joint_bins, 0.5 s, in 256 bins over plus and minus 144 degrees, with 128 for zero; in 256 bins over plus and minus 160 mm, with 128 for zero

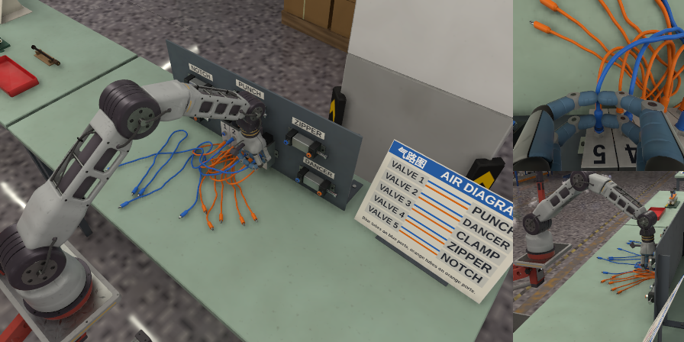R joints 9 47 76 1 54 -101, 962 -108 97, 5 1 -100, -1 100 1, 0, tips 19 -8 131, 18 7 130, -18 11 132, -18 -12 132. Torso joints 402. Base. Camera 279 -740 1089, 50 45 -74, 65 -76 -2

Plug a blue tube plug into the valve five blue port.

128 129 126 128 129 128 0 128 128 128 128 128 128 128 128 128 128 128 128 128 128 128 128
